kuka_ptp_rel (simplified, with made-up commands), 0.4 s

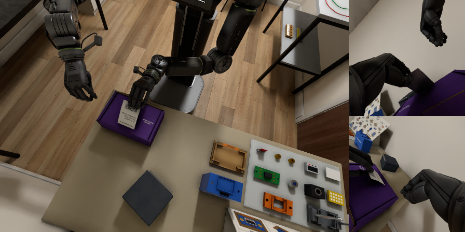R joints 58 42 -53 92 64 -50 13, 629 -132 161, 17 27 -95, 84 47 28, 0, tips 9 38 101, 18 40 105, 3 44 106, -10 42 102, -23 44 92. L joints 21 4 -49 93 -75 -52 84, 592 -16 131, 91 1 -42, -42 -3 -91, 0, tips 13 -33 104, 17 -45 105, 3 -46 105, -10 -42 102, -24 -43 92. Torso joints 716. Base. Camera 796 167 653, -40 -6 -92, -38 92 10

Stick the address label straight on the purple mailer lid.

R: PTP_REL {A1 5.67, A2 -14.08, A3 -8.24, A4 -8.72, A5 -10.73, A6 -7.94, A7 8.15}
R: GRIP(0.2)
L: PTP_REL {A1 -2.00, A2 0.60, A3 -1.46, A4 -1.29, A5 -3.81, A6 -0.88, A7 4.17}
L: SET_thumb({thumb_x -0.5, thumb_y 1.1, thumb_z 0.1})
